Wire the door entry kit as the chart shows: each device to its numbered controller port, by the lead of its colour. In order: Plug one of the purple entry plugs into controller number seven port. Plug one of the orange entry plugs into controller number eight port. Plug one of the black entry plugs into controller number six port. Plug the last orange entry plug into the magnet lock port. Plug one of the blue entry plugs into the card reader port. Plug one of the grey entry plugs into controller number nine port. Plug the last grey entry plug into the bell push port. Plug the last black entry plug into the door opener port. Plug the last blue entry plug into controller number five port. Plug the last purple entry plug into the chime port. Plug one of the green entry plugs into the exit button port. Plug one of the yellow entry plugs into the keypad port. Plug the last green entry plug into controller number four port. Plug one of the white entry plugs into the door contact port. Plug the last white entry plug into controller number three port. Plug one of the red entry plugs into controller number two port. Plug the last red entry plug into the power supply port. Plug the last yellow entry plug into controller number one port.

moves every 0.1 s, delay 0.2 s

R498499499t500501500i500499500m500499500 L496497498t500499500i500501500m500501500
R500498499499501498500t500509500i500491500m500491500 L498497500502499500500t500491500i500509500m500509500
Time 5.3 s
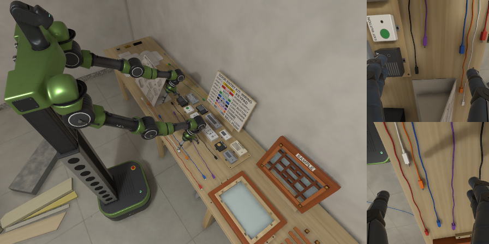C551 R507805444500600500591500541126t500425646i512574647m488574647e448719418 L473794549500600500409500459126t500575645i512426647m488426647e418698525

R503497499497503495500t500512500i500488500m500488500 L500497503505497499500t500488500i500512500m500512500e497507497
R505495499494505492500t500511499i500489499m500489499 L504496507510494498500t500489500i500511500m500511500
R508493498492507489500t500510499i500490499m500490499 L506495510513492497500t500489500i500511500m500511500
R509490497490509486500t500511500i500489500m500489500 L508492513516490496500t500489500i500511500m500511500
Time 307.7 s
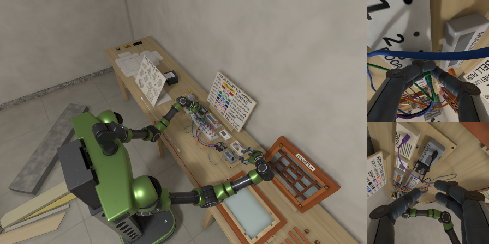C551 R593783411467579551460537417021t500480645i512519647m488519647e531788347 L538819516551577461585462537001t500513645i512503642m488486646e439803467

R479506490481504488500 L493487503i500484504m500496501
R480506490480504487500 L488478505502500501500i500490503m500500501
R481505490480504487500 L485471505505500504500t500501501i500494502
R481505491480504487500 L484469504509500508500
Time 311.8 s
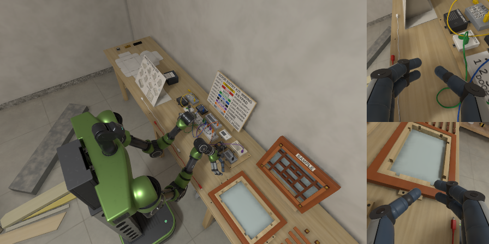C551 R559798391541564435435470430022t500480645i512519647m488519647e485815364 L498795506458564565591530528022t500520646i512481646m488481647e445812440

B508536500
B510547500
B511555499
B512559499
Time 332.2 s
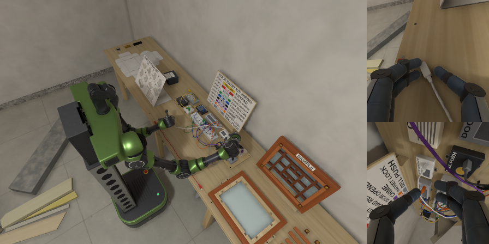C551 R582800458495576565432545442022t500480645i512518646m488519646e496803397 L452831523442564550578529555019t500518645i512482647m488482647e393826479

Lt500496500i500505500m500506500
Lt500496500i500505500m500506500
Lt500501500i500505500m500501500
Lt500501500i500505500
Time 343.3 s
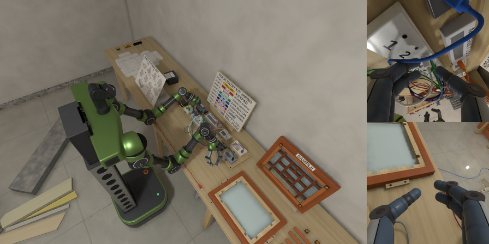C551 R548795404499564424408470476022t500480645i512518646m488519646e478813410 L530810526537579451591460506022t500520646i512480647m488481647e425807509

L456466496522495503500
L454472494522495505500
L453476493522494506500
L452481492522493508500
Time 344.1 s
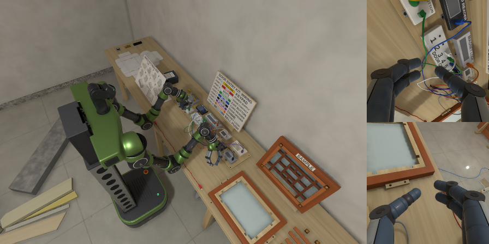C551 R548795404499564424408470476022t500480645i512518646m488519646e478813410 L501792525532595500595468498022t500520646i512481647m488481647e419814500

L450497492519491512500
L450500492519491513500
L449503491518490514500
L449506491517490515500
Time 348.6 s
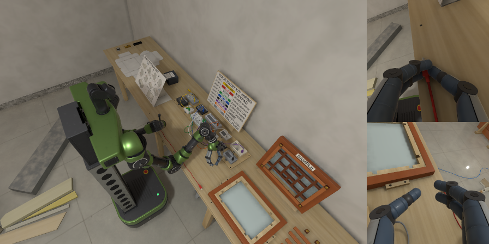C551 R548795404499564424408470476022t500480645i512518646m488519646e478813410 L440831516458564564591530529000t500507644i512501643m488486647e369827478

L499496499500500499500m500523490
L501486498500500497500i500509495
L505472497498501493500t500480489m500526488
L510460496496502489500t500485493i500506497m500522490
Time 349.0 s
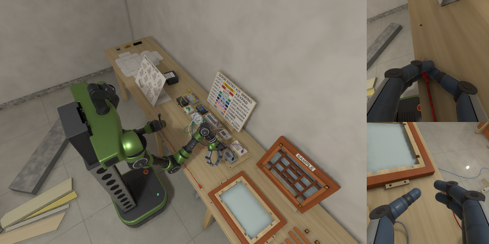C551 R548795404499564424408470476022t500480645i512518646m488519646e478813410 L440830516459564564591529529000t500506643i512502642m488486647e369827478

L516454497492502486500t500491497i500501500m500518493
L522451499489503484500t500494498i500499501m500515494
L528452501486504483500
L533454502484505482500
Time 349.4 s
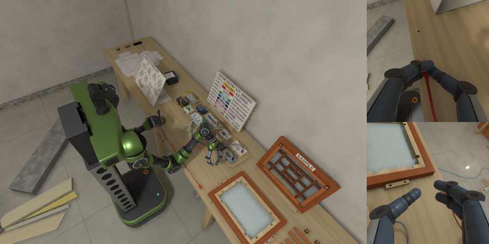C551 R548795404499564424408470476022t500480645i512518646m488519646e478813410 L445817515470575560595518525000t500508644i512500643m488486647e379827478

L537457502484505483500
L539460502483506483500
L540463502483507483500
L540467502483508483500
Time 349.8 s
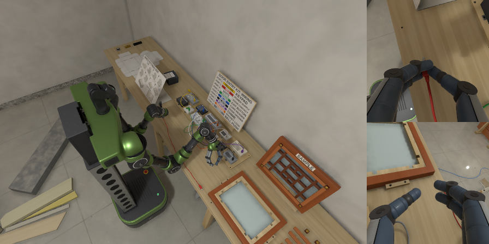C551 R548795404499564424408470476022t500480645i512518646m488519646e478813410 L458802515490589545598502518000t500508644i512500644m488486647e399825481

L542471501483509484500
L545476501483509485500t500491496i500502499m500516493
L549481502483511486500t500488495i500504498m500518492
L552487505482512488500t500486493i500506497m500520491
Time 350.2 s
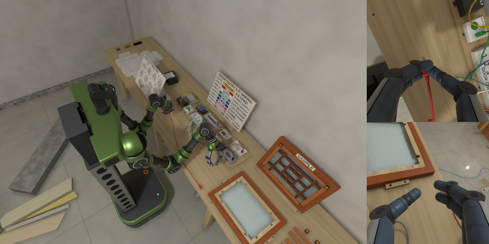C551 R548795404499564424408470476022t500480645i512518646m488519646e478813410 L473793515510596527599487509000t500508644i512500643m488486647e413819488

L555492508482513489500t500484491i500508495m500522489
L556496511481513490500t500482490i500509495m500524488
L556499513480512490500t500480489i500510494m500526487
L555501516479511491500
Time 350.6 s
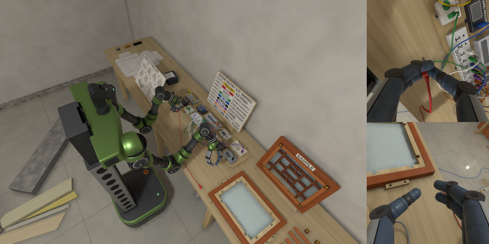C551 R548795404499564424408470476022t500480645i512518646m488519646e478813410 L492789517524597505597476499000t500507644i512501642m488486647e421814497

L555503519477509492500m500527486
L554506521476507494500
L551511523476505496500
L548517522476503498500
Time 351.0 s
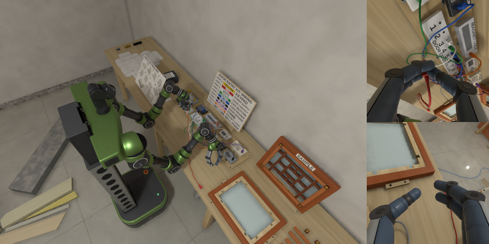C551 R548795404499564424408470476022t500480645i512518646m488519646e478813410 L511790522531592477594467495000t500507644i512502642m488486647e426808507

L541525520477501500500
L534532517478499503500
L525537512482498505500
L517540507486498507500
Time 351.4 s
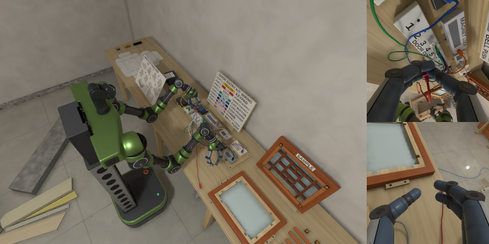C551 R548795404499564424408470476022t500480645i512518646m488519646e478813410 L525796528530583452594467502000t500507644i512502642m488486647e430801514

L510539504491498507500
L505535502494498506500
L501526501497499505500
L500515500t500486493i500505497m500524488
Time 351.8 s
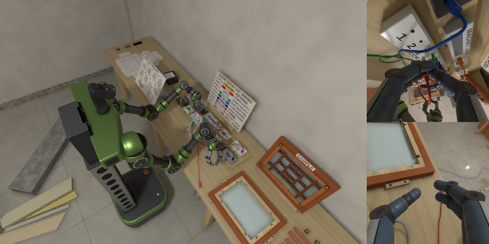C551 R548795404499564424408470476022t500480645i512518646m488519646e478813410 L530809530524577441597475507000t500507644i512502642m488486647e432799516

Lt500488494i500501499m500515494
Lt500491496i500499501m500512496
hold
Lm500513495
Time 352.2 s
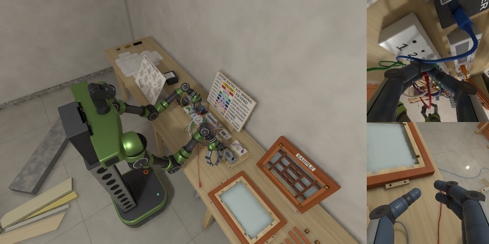C551 R548795404499564424408470476022t500480645i512518646m488519646e478813410 L530813530522577441597478508000t500507644i512500643m488485647e432799516

L499500499
L499502499499500499500
L500505499
L500507499499500499500
L500507499
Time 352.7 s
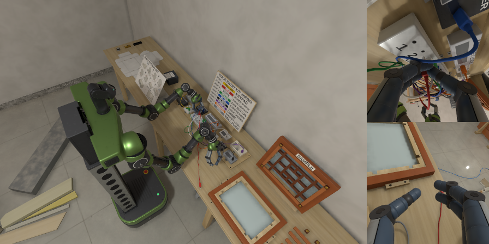C551 R548795404499564424408470476022t500480645i512518646m488519646e478813410 L531813530523577440597478508000t500507644i512500643m488485648e432799516

L499507499
L499506499
L499507499
L499507499
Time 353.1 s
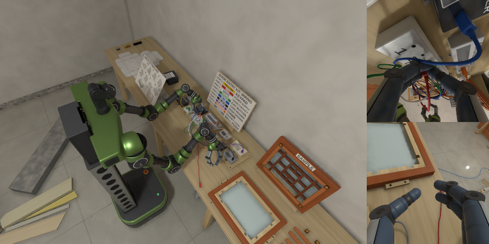C551 R548795404499564424408470476022t500480645i512518646m488519646e478813410 L531816530523577440597477508000t500507644i512500643m488485648e431800515

L499508498
L499509498t500488494i500503498m500516494
L499510498t500486493i500505497m500518493
L499510498t500483491i500507496m500520492
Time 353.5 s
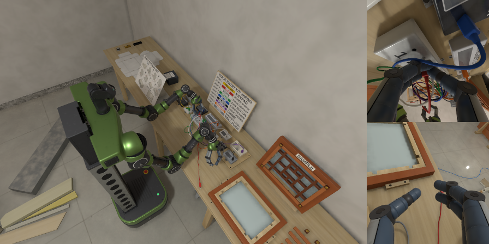C551 R548795404499564424408470476022t500480645i512518646m488519646e478813410 L531818530524576440597477508000t500507644i512500643m488485647e431800515

L499510498t500481490i500508496m500522491
L499511498t500479488i500510495m500524490
L499511498t500479487i500511494m500525489
L499511498
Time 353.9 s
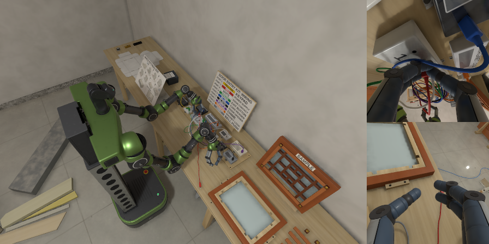C551 R548795404499564424408470476022t500480645i512518646m488519646e478813410 L531818530524576440597476508000t500506643i512501642m488485647e431800515

hold
L498509498
hold
L499508498
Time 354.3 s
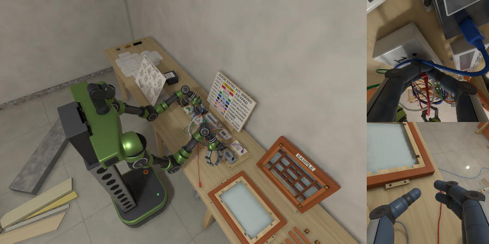C551 R548795404499564424408470476022t500480645i512518646m488519646e478813410 L531819530524576440597477508000t500505642i512502642m488485647e430800515

L499505498
L499501499
L499498499
L499497500
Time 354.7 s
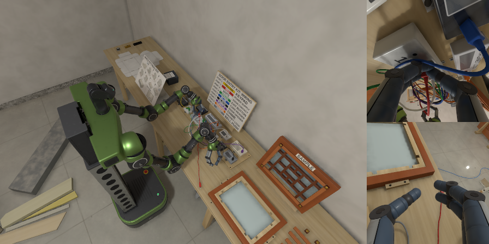C551 R548795404499564424408470476022t500480645i512518646m488519646e478813410 L531819530523576440597477508000t500505642i512502642m488485647e431800515

L499496500
hold
Lt500484492i500506497m500521491
Lt500489495i500502499m500517493
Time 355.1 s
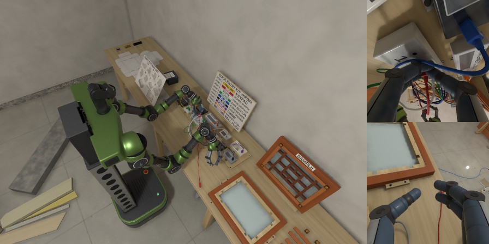C551 R548795404499564424408470476022t500480645i512518646m488519646e478813410 L531819530523576440597477508000t500505642i512502642m488485648e431800515

Lt500486493i500504498m500519492
Lt500483491i500506497m500521491
R496502496 Lt500486493i500504498m500519492
R491505490 L499498500t500497498i500495501m500510496
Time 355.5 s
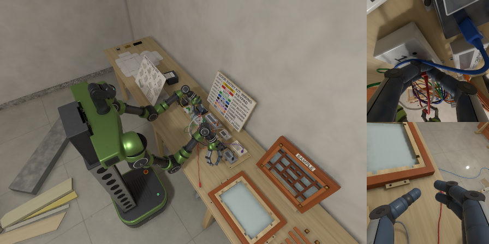C551 R548795404499564424408470476022t500480645i512518646m488519646e478813410 L531819530523577440597477508000t500506643i512501642m488485648e431800515

R484510482499499500500 L499499500t500510501i500484503m500500498
R478515475499498500500 Lt500514502i500481504m500496499
R472519469500497500500 Lt500514502
R468522464500497500500 L498501499t500508502i500488503m500496500
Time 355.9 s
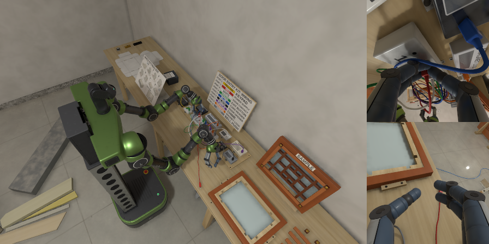C551 R544798399500564423408470475022t500480645i512518646m488519646e473816407 L531819530523576440597477508009t500514644i512491644m488483647e431800515

R467523463500497500500 L498496502t500502501i500493501m500499500
R469524465500497500500 L496487506i500495501
R474525470500497500500 L495479510502499501500
R480527478 L495477510506498504500i500499500
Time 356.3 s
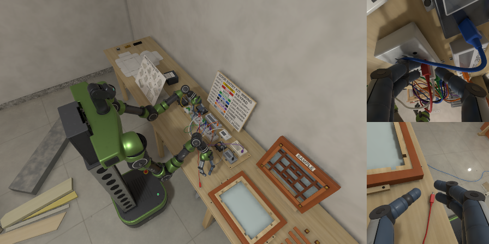C551 R534806387503564423409470472022t500480645i512518646m488519646e459823397 L530817531523576440597477508023t500521646i512479647m488480647e431800516

R487528486 L496479508511498507500i500502500
R493526493 L497483505516497509500
R497520497 L498487503519497511500
R498512498 L499490502520496512500
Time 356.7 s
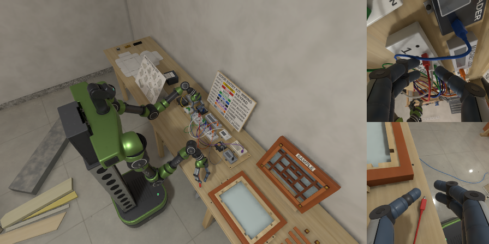C551 R529815382504564423409470470022t500480645i512518646m488519646e448826391 L529811534519584449598482508023t500520646i512480647m488481647e433797516

L499490501521496513500
L499490500521496513500
L499491499521497513500
L499491499521497513500
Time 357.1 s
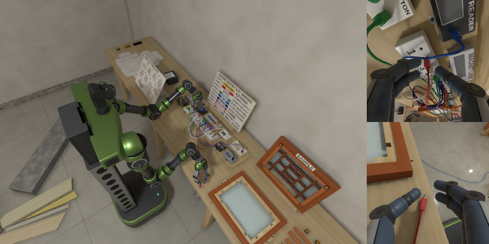C551 R528818381504564423409470470022t500480645i512518646m488519646e446827390 L529808535508595471599494510022t500520646i512480647m488481647e438794513

L500491499522496513500
L500492498522496513500
L500492498522496513500
L500492498521496513500
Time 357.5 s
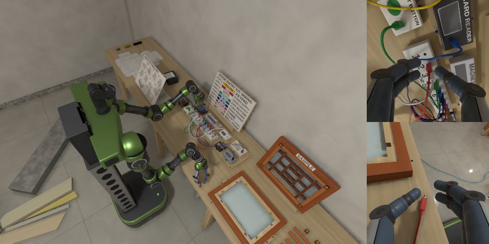C551 R529818381504564423409470470022t500480645i512518646m488519646e446827390 L529806536494600495599506515022t500520646i512480647m488481647e444791507

L500493497521497513500
L501492497521497512500
L500493497522497513500
L500492498522496513500
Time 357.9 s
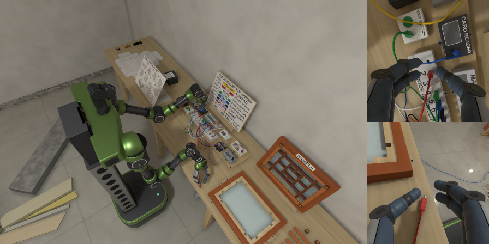C551 R529818381504564423410470470022t500480645i512518646m488519646e446827390 L529804536479596518596517521022t500520646i512480647m488481647e450787500

L500492498521496512500
L500492498520497511500
L500492498518497510500
L499493498515498509500
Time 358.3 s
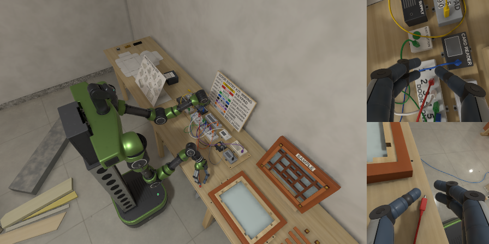C551 R529818381504564423410470470022t500480645i512518646m488519646e446827390 L529801535465585539592524531022t500520646i512480647m488481647e454783493

L499494499513498508500
L499494499511498506500
L499495500508499504500
hold
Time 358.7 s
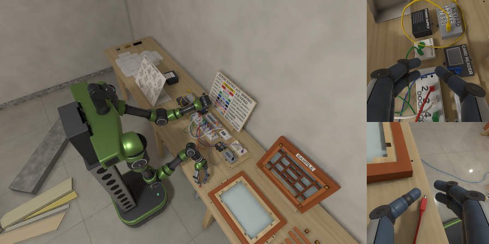C551 R529818381504564423410470470022t500480645i512518646m488519646e446827390 L529799535456574551589527537022t500520646i512480647m488481647e456780489

L499498500502500501500
hold
hold
hold
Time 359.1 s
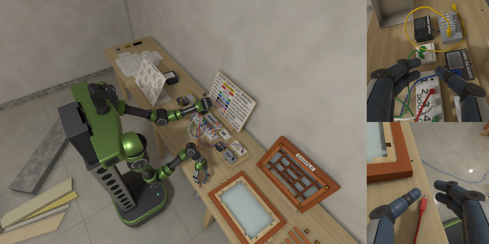C551 R529818381504564423410470470022t500480645i512518646m488519646e446827390 L529798535454571554588528539022t500520646i512480647m488481647e457780488

hold
hold
L498500501
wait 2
R498510504
R497521508
R496529510499499500500
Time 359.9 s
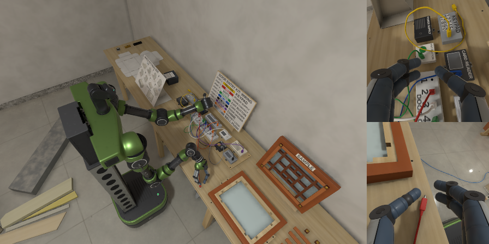C551 R529818381504564423409470470022t500480645i512518646m488519646e445827389 L529798535454571554588528539022t500520646i512480647m488481647e457780488

R497530509
R497526506
R498520504
R498513502
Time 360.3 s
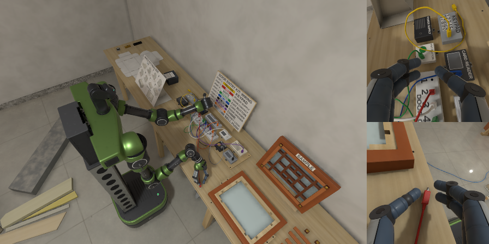C551 R528827384504563423410469470022t500480645i512518646m488519646e441827388 L529798535454571554588528539022t500520646i512480647m488481647e457780488

hold
R498503500501500500500t500499501
hold
hold
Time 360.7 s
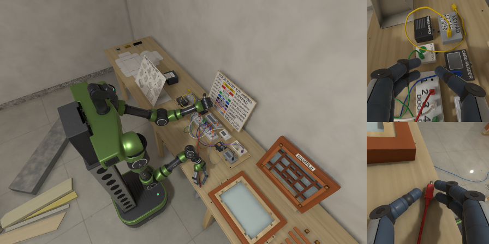C551 R528831385505563423409470470020t500481645i512518646m488519646e439827387 L529798535454571554588528539022t500520646i512480647m488481647e457780488

hold
Rt500503501i500496501m500496501
hold
Rt500504500i500495500m500496500
Rt500504501i500494500m500494500
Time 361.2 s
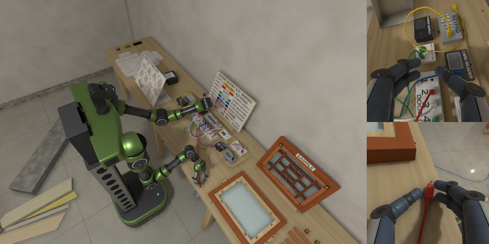C551 R528831385506564423409471469017t500483645i512517647m488518647e439827387 L529798536454571553588528539022t500520646i512480647m488481647e457780488

Rt500504501i500494500m500494500
Rt500504501i500494500m500495500
Rt500499500i500494500m500499500
Rt500502499i500498499m500497499
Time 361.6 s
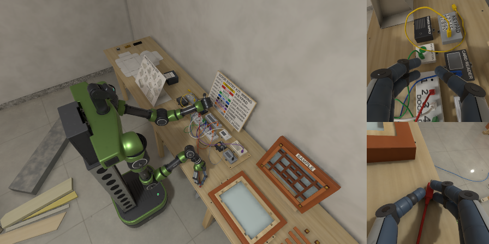C551 R528831385505564423410470469007t500488646i512510647m488514647e439827387 L529798536454571553588528539022t500520646i512480647m488481647e457780488

Rt500512495i500493496m500490496
Rt500521489i500486492m500482492
Rt500526485i500482490m500476489
Rt500522487i500487493
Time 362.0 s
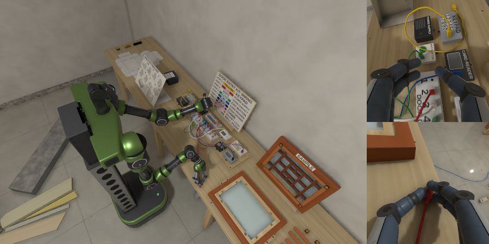C551 R528831385505564423410470469000t500491645i512504645m488514647e439827387 L529798536454571553588528539022t500520646i512480647m488481647e457780488

Rm500475488 L495495503
L490489509
R499495500501500499500m500476489 L482482517
R498485502502500497500 L475476524
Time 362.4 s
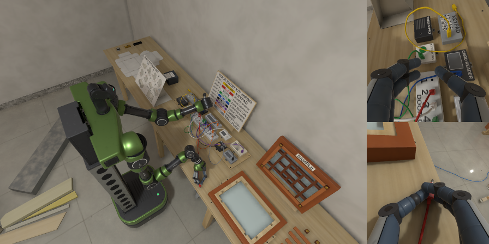C551 R528831385505564423410470469000t500493643i512499642m488514647e439827387 L528797536454571554588528539022t500520646i512480647m488481647e456780489

R498470505503499495500t500520489m500474488 L467471530
R496457508503499493500t500515493i500494497m500478490 L461467536
R495447514506496491500t500509496i500499499m500482492 L457467540
R493441520509493491500t500506498i500501501m500485494 L455467543
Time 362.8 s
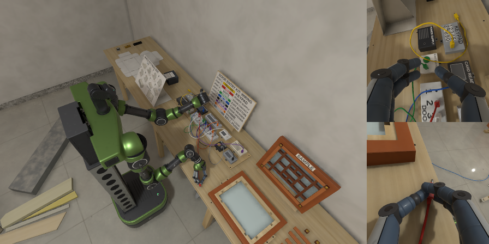C551 R528826386507565425409474468000t500494643i512499642m488514647e441827388 L520789544455571554588527538022t500520646i512480647m488481647e453784494

R492443531512489493500 L454468544
R492451542513485496500t500509496i500498499m500484493 L454470544
R492462553513482500500t500512494i500496498m500482492 L454471545
R491470560513480502500t500514493i500494497m500480491 L453471545
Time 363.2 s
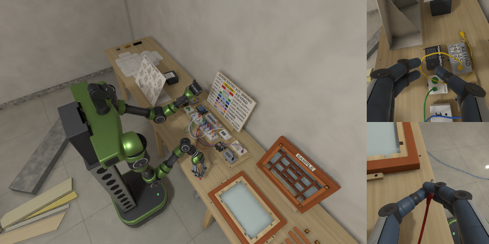C551 R526807394520572433410486458000t500492644i512501643m488514647e448826393 L505779558455571554588527538022t500520646i512480647m488481647e449787502

R490476563514480503500t500516492i500492496m500478490 L453472545
R488479563514480503500t500518490i500491495m500476488 L452473545
R485482563515480503500t500521488i500490494m500474487 L452474545
R483484562516480503500t500520489 L452475545
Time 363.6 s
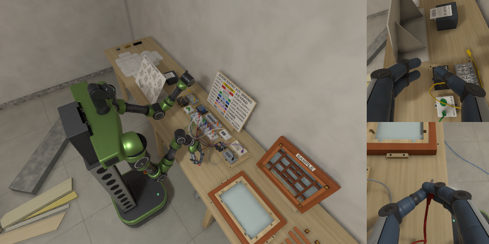C551 R524798414532581451422493437000t500493644i512499643m488514647e456823402 L490769574454571553588528538022t500520646i512480647m488481647e445787512

R480487560516481503500 L452476546
R479490559517481503500m500473486 L452477546
R477494559517481504500 L451479546
R477498559517481504500 L451480546
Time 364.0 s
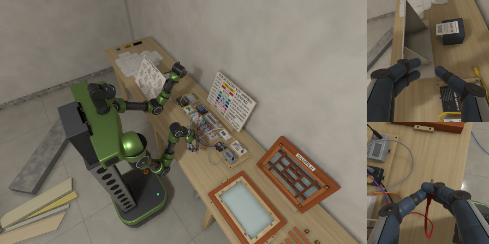C551 R519793435539589474439504421000t500493644i512498642m488514647e459821409 L474761589454571553588528539022t500520646i512480647m488481647e440784524

R476502558517482504500 L451481546
R475504557518482504500 L451482546
R474505555519483503500 L452484544
R473505554519483503500 L455487542
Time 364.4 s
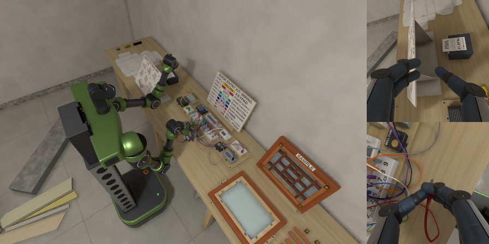C551 R511792456538592499456517412000t500493644i512498642m488514647e457821411 L458755605454571553588528539022t500520646i512480647m488481647e432781536

R472503552519483502500 L460491538
R471502550520483502500 L464493533
R470500547520484501500 L470496528
R471499543519485501500 L475498522
